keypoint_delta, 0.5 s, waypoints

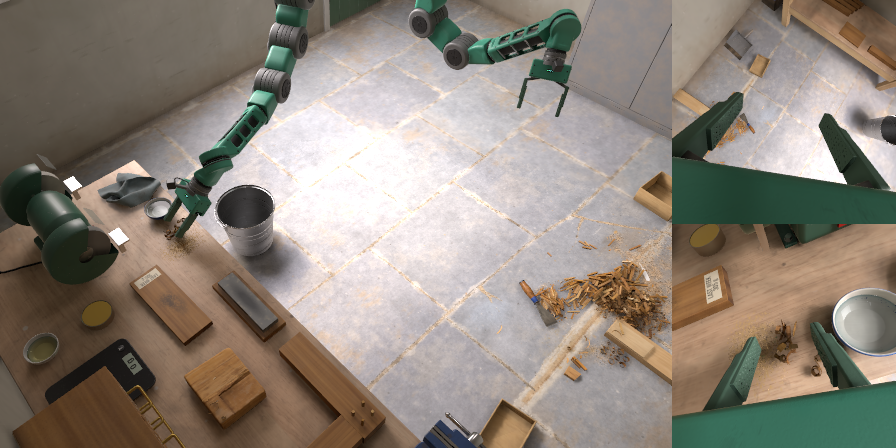R -499 1235 1014, -59 68 -43, -59 0 81, 66. L 610 1065 1335, -21 82 -53, -90 5 44, 104. Base. Camera 2147, -1 77 64, 100 1 0

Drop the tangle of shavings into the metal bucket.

R496517497500499500500499500 L500500500
